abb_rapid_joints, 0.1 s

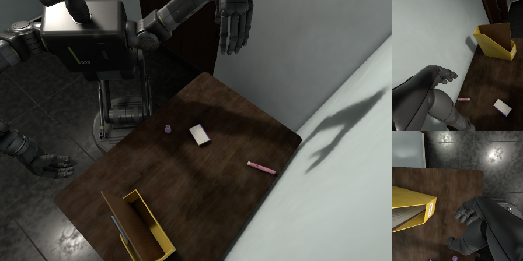R joints 111 27 -80 79 -76 82 -44, 589 -16 240, 1 87 -49, 20 -49 -85, 40, tips 15 20 125, 21 74 125, 4 74 126, -12 75 122, -27 77 109. L joints 17 127 39 74 120 -99 8, 369 436 520, 0 0 -100, -100 0 0, 96, tips 15 12 123, 21 -106 124, 4 -106 125, -13 -107 122, -28 -104 102. Torso joints 164. Camera 850 285 903, -47 12 -88, 12 99 7
T_ROB_R: MoveAbsJ [111.1,27.5,-79.8,78.9,-76.0,82.4,-43.6], vmax, fine, tool0;
T_ROB_R: g_MoveTo 39.6;
T_ROB_R: Set_thumb [15.1,19.7,124.5];
T_ROB_R: Set_index [20.9,74.3,125.3];
T_ROB_R: Set_middle [4.1,74.4,125.6];
T_ROB_R: Set_ring [-12.4,75.2,121.8];
T_ROB_R: Set_little [-27.4,77.1,109.2];
T_ROB_L: MoveAbsJ [16.6,127.5,38.6,73.8,120.1,-99.1,8.4], vmax, fine, tool0;
T_ROB_L: g_MoveTo 96.0;
T_ROB_L: Set_thumb [15.0,12.0,123.1];
T_ROB_L: Set_index [21.1,-105.6,124.2];
T_ROB_L: Set_middle [4.0,-106.2,125.3];
T_ROB_L: Set_ring [-12.6,-106.9,121.5];
T_ROB_L: Set_little [-28.2,-104.4,102.2];
Set_torso [163.6];

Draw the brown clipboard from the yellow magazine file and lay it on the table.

T_ROB_R: MoveAbsJ [107.4,27.9,-78.4,79.9,-74.4,75.7,-31.8], vmax, fine, tool0;
T_ROB_R: g_MoveTo 40.4;
T_ROB_R: Set_thumb [15.0,19.4,124.7];
T_ROB_R: Set_index [20.9,74.6,125.3];
T_ROB_R: Set_middle [4.1,74.6,125.6];
T_ROB_R: Set_ring [-12.4,75.0,121.7];
T_ROB_R: Set_little [-27.3,76.9,109.2];
